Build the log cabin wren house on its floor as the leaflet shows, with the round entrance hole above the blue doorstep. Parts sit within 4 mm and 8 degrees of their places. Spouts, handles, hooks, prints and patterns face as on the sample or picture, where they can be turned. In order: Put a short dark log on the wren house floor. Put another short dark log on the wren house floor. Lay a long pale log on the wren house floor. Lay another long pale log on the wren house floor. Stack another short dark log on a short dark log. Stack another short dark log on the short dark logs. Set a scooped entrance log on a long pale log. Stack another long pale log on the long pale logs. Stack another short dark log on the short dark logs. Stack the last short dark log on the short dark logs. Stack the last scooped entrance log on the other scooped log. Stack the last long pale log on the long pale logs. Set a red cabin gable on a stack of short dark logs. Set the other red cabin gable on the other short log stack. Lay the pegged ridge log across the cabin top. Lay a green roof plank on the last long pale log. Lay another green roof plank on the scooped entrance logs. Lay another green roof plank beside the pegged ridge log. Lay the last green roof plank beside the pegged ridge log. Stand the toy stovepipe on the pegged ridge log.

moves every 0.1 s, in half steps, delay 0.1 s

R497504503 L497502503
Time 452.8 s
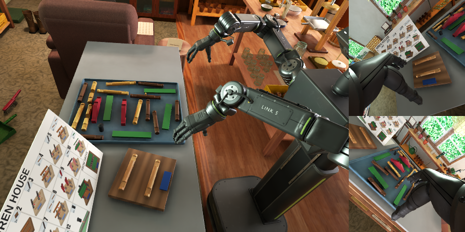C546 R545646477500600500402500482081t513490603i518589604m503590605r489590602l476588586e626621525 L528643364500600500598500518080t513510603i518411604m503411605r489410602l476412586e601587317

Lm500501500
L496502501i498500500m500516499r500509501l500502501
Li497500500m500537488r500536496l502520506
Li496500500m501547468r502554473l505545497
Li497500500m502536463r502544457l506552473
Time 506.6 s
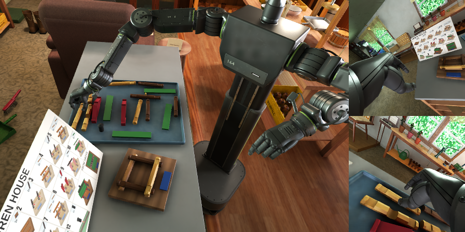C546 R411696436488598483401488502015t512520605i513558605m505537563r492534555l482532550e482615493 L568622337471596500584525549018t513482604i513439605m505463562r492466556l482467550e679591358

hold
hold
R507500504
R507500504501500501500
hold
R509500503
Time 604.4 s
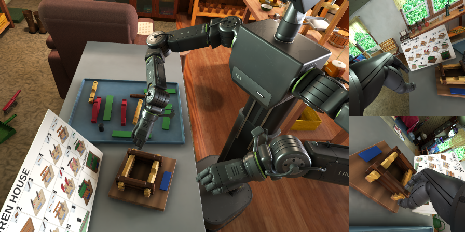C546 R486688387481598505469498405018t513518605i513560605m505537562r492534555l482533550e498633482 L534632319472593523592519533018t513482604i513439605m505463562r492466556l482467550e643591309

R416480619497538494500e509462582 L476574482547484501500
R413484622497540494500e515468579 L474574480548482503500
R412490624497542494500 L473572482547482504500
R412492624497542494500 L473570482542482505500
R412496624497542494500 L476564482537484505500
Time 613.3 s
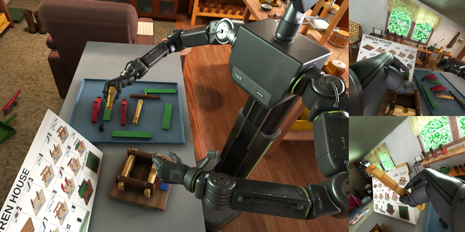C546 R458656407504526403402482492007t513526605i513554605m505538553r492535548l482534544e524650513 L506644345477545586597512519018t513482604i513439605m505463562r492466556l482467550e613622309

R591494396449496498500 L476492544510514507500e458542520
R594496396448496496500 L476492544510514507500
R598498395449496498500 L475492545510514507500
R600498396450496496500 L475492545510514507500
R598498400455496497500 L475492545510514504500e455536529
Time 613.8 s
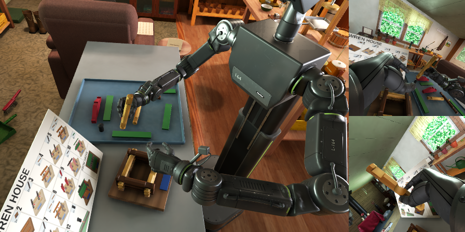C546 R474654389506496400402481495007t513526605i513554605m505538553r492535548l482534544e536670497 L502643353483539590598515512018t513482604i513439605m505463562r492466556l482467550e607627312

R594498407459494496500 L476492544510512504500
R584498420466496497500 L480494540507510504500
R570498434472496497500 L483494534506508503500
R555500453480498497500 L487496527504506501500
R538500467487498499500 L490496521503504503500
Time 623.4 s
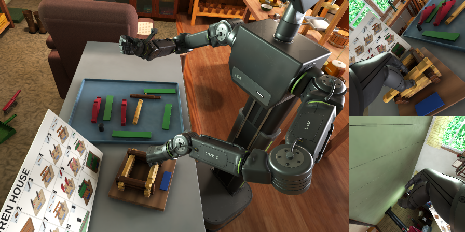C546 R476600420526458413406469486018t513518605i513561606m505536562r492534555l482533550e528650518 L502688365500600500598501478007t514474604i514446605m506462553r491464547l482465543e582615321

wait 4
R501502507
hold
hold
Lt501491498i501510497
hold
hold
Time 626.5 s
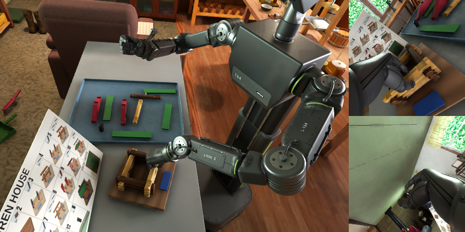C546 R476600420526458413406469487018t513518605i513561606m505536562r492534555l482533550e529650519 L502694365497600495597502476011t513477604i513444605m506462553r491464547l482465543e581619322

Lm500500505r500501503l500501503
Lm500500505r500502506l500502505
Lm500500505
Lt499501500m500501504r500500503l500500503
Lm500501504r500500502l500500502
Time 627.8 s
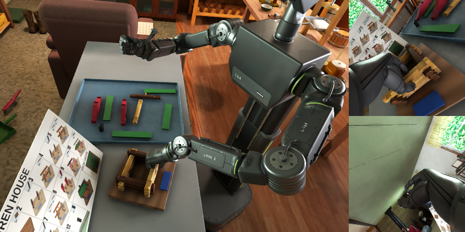C546 R476600420526458413406469487017t513519605i513561606m505536562r492534555l482533550e529650518 L502693365497600494597502476017t512481604i513440605m506464562r492466555l482467550e582618322

R480552480521506496500 L511438497500504500500i499499500e508450486
R474570472528510494500 L521416493500508500500
R469584466535512493500 L534398483500510500500
R466594463542512494500 L551392474501512499500
R466598463547512493500 L566390464501514499500
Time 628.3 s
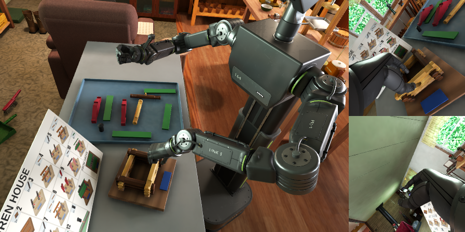C546 R472610415521469407404474487017t512519605i513560606m505536562r492534555l482533550e527649518 L504682363496600494596502473017t512481604i512440605m506464562r492466555l482467550e585610319

R464598468548512491500 L580398456501516499500
R467598473549510490500 L593408448501516499500e607432460
R470598479549510490500 L603424441503516497500e621446462
R473598485551510491500 L611436438501516496500e636466465
R477598494551510491500 L616450434501518496500e643484472
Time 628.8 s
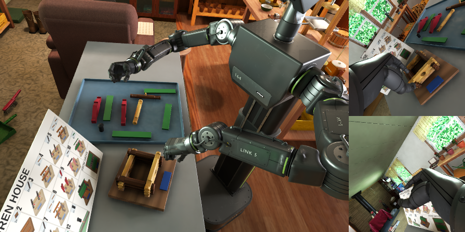C546 R465629408514498401402483487017t512519605i513560606m505536562r492534555l482533550e523645517 L519662354496600495593502464017t512482604i512440605m506464562r492466555l482467550e603596310

R482596504551508491500 L620460433500518497500
R487596518552508493500 L621470431501518499500
R496592533551506494500 L623478430501516499500
R505586547551506494500 L620484433500516497500
R513580558551506494500 L614490436501514496500
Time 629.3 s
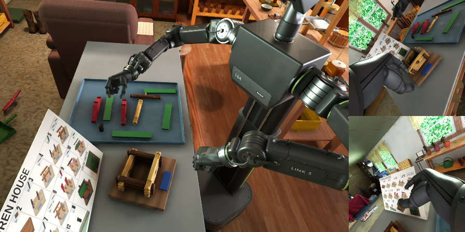C546 R461649408509530405401492488017t512519605i513560606m505536562r492534555l482533550e519639518 L541654340496600496589502454017t512482604i512440605m506464562r492466555l482467550e631596307

R520572568552506495500e499444530 L599494446501512496500
R525566575552506495500e500442528 L582496454500510497500
R529560579551508497500e504442530 L562498466
R532560582551508497500 L544500476
R536558583551508500500 L527500487
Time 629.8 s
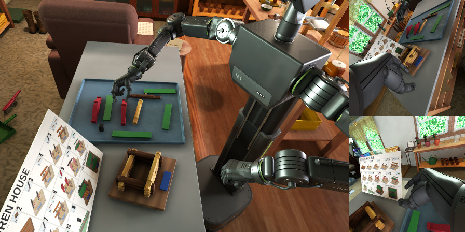C546 R465665422506562422400499492017t512519605i513560606m505536562r492534555l482533550e520625526 L560653329497600497585501448017t512482604i512440605m506464562r492466555l482467550e654602311

R539560583551508500500
R540566582551508500500
R539572580551510500500 L503500503500502500500
R537582576551510500500
R536588572550512501500
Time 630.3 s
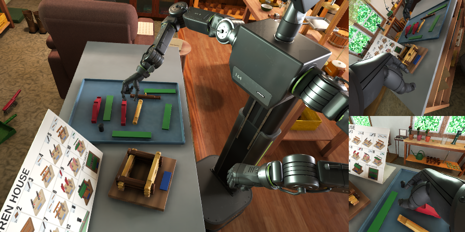C546 R471676436503583444400501497017t512519605i513560606m505536562r492534555l482533550e521618530 L562652327498600497585501447017t512482604i512440605m506464562r492466555l482467550e656603312

R534596565547512501500
R529600556544514501500
R523596545538512501500
R517586534531510500500
R514568523524508498500
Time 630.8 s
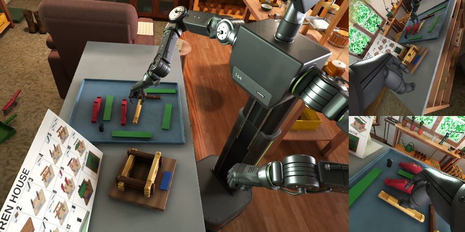C546 R476694448499596471400500506017t512519605i513560606m505536562r492534555l482533550e522625529 L562652327497600497584501447017t512482604i512440605m506464562r492466555l482467550e656603312

R509550514517506500500
R506530508
hold
R501508504
hold
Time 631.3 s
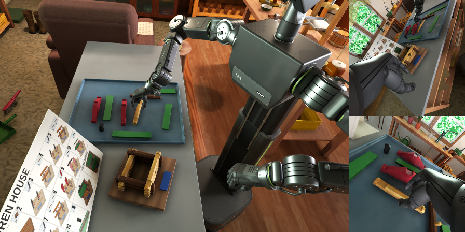C546 R478703451498598482400500509017t512519605i513560606m505536562r492534555l482533550e523633526 L562652327497600497584501447017t512482604i512440605m506464562r492466555l482467550e656603312

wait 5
R500500503
hold
hold
R500498503 L500496503
R500486503e496490493 L500484503e496482499
R500466503e496472493 L500466503e496462499
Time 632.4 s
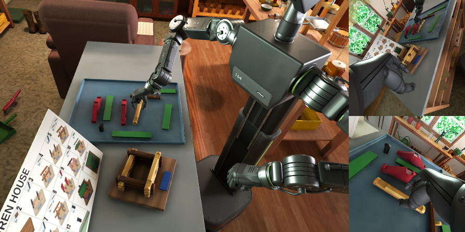C546 R478703451498598482400500509017t512519605i513560606m505536562r492534555l482533550e523633526 L562652327497600497584501447017t512482604i512440605m506464562r492466555l482467550e656603312

R501448501e494454494 L501448504e496448499
R503436503e496446496 L501436504e496442499
R503438503e496446496 L501436504e496442499
R501440504e499450496 L501440504e496442499
R499446504e499452496 L501444504e496444499
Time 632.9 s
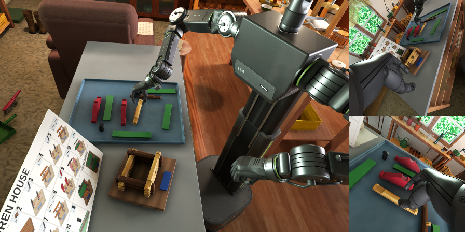C546 R478692451498598482400500509017t512519605i513560606m505536562r492534555l482533550e523621526 L562641327497600497584501447017t512482604i512440605m506464562r492466555l482467550e656592312

R499454504e500458492 L501452504e494444497
R500470503e500472492 Le494456497
hold
hold
R501500504
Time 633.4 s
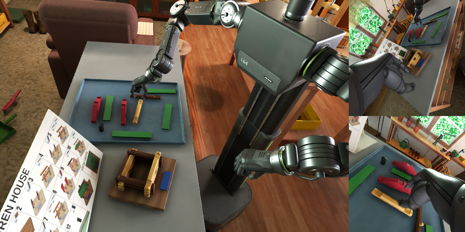C546 R478686451498598482400499509017t512519605i513560606m505536562r492534555l482533550e523615526 L562635327498600497584501447017t512482604i512440605m506464562r492466555l482467550e656585312

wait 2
R501512504
R500526503
R500544503
R499558504
R497572506
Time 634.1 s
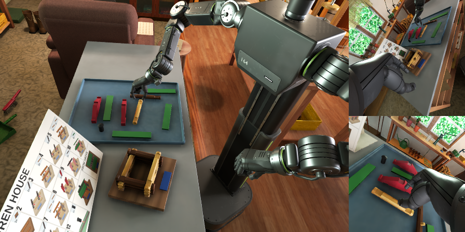C546 R478689451498598482400500509017t512519605i513560606m505536562r492534555l482533550e523617525 L562635327497600497584501447017t512482604i512440605m506464562r492466555l482467550e656585312

R497582506
R497582506
R499576504
R500564506501500499500
R501552504
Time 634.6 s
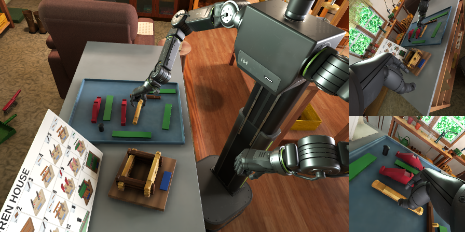C546 R477703452498598482400500509017t512519605i513560606m505536562r492534555l482533550e526625522 L562635327497600497584501447017t512482604i512440605m506464562r492466555l482467550e656585312

R501538504
R500526503
R500516503
hold
hold
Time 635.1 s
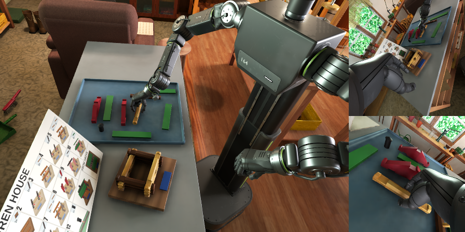C546 R477710452499599483400500509017t512519605i513560606m505536562r492534555l482533550e527630519 L562635327497600497584501447017t512482604i512440605m506464562r492466555l482467550e656585312

Rt500503500i499497500
Rt500505500i499494500
Rt500505500i500494500
Rt500505500i501493500
Rt500504500i501493500
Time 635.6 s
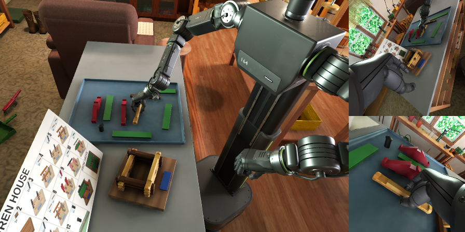C546 R477710452499599483400500509010t513523605i513555606m505536562r492534555l482533550e527630519 L562635327497600497584501447017t512482604i512440605m506464562r492466555l482467550e656585312

Rt500501500i500498500
Rt501505498i501494498m500500499r500500499
Rt501509497i501492497m500500497r500500497l500500498
R500500503
R500490503t501510498i501492498m500500497l500500498
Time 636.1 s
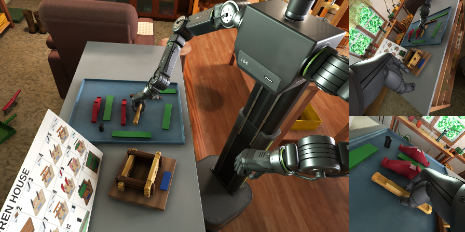C546 R477710452499599483400500509008t513524604i513552606m506537561r492534554l482533549e527630519 L562635327497600497584501447017t512482604i512440605m506464562r492466555l482467550e656585312

R501478501t500509498m500500497r500500498l500500498
R499458493r500500498
R496444479i501491497m500500497r500500498l500500498
R491434449499502501500e476500476
R485430421499504501500t501508498m500500498r500501498l500501498
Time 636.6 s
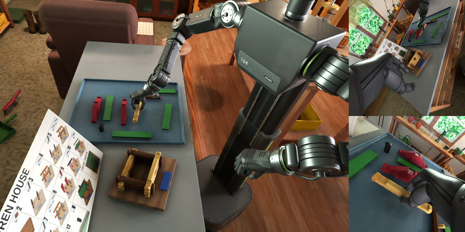C546 R477704450499599483400500510007t512525604i513553606m506537557r492534551l482533546e526628520 L562635327497600497584501447017t512482604i512440605m506464562r492466555l482467550e656585312

R482434393500504500500
R481440377500506500500
R482450364500506500500
R485458359500506500500m500501499r499501499
R489464354500506500500e462544359
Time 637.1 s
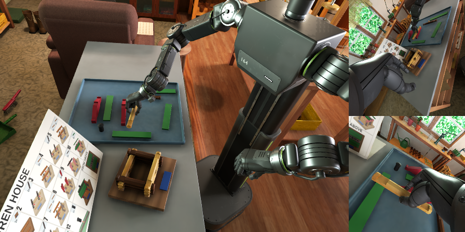C546 R473692429498599483401500513008t513525604i513553605m506537555r492535549l482534544e521634508 L562635327498600497584501447017t512482604i512440605m506464562r492466555l482467550e656584312

R496470350499506499500e425488353
R499474350499506501500e400436348
R499478353499506501500e399410341
R499482359500508503500e424416335
R502484361501508501500e458436332
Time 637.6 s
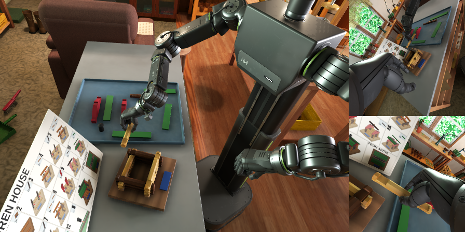C546 R473688399498598483401501517008t513525604i513553605m506538554r491535548l482534544e508632482 L562635327498600497585501447017t512482604i512440605m506464562r492466555l482467550e656584312

R510490364501508501500e486452335
R516496370500506500500e505458342
R519502387e516466358
R519506407499504501500e526478380
R515510433 L500500506
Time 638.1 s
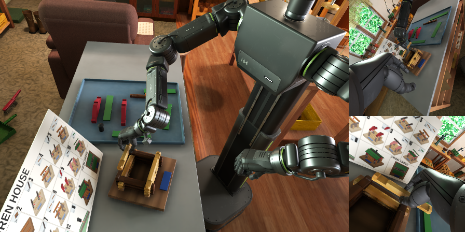C546 R475687374497599484402500521008t513525604i513553605m506538554r491535548l482534544e503622453 L562635327497600497585501447017t512482604i512440605m506464562r492466555l482467550e656585312

R512512456
R508510477
hold
hold
hold
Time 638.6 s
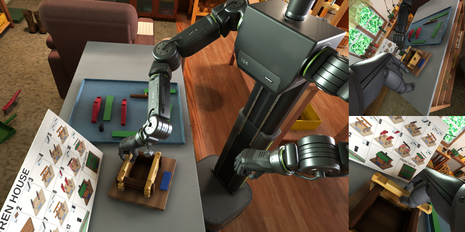C546 R476688366496599483403500522008t513525604i513553605m506538554r491535548l482534544e507621442 L562635327497600497584501446017t512482604i512440605m506464562r492466555l482467550e656585312

hold
R501506504
R501510504500502500500
R501514504
R501514504
R501516504
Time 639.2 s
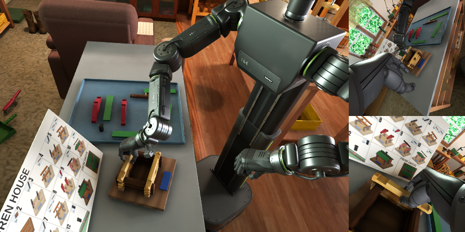C546 R476690366496599483403500523008t513525604i513553605m506538554r491535548l482534544e508622441 L562635327497600497584501447017t512482604i512440605m506464562r492466555l482467550e656585312

R501514504
R501514504
R501512504
R501512504
R500510503
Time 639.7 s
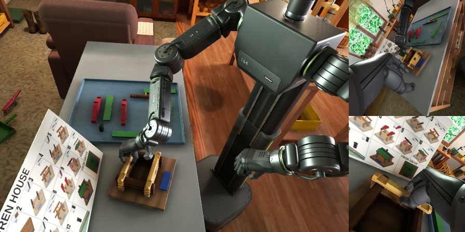C546 R476693366496599483403500523008t513525604i513553605m506538554r491535548l482534544e509624440 L562635327497600497584501447017t512482604i512440605m506464562r492466555l482467550e656585312

R501508501
Rt501506499i501493499
Rt500502500i500498500
R501502504t500499500i500501500
Rt500499500
Rt500498500i500502500
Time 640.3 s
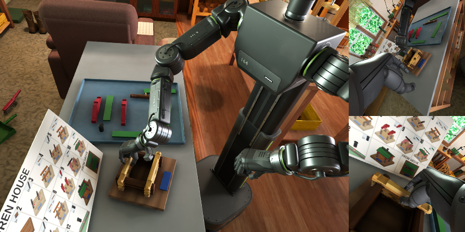C546 R476694366496599483403500523010t512524605i513554606m506538554r491535548l482534544e509624440 L562635327497600497584501447017t512482604i512440605m506464562r492466555l482467550e656585312

Rt500497500i500502500
Rt500495500i500506500m500500501r500500501l500500501
Rt500496500m500499504r500500503l500499502
Rm500500505l501498503
Rm500500505r500500503
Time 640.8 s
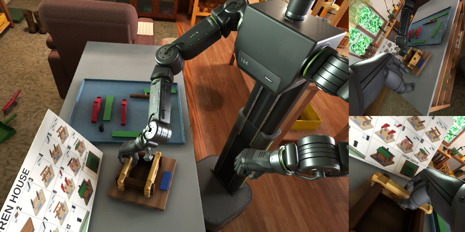C546 R476694366496599483403500523018t512519605i513560606m506537558r491535551l482533546e509624440 L562635327497600497584501447017t512482604i512440605m506464562r492466555l482467550e656585312

Rm500500504l501499502
Rr500500502
Rm499499502l500500501
Rr500500502l500500501
Rl500500501
Rl500500501
Rr500499501
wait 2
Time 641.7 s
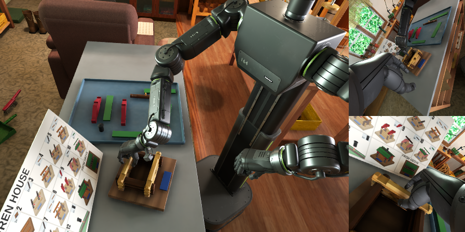C546 R476694366496599483403500523018t512518605i513561606m505536562r491534555l482532549e509624440 L562635327497600497584501447017t512482604i512440605m506464562r492466555l482467550e656585312

hold
hold
R503498506
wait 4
R501490504
R500476506
R494460517e482474507
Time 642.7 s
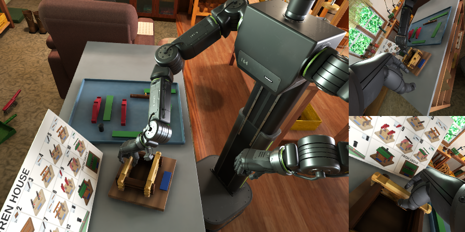C546 R476693366496599483403500523018t512518605i513561606m505536562r491534555l482532549e509624440 L562635327497600497584501447017t512482604i512440605m506464562r492466555l482467550e656585312

R485450533501496501500e466454523
R469446562503494500500e448428544
R460452589504490499500e441416563
R453460616507488499500e444422585
R450470633508486497500e454438604
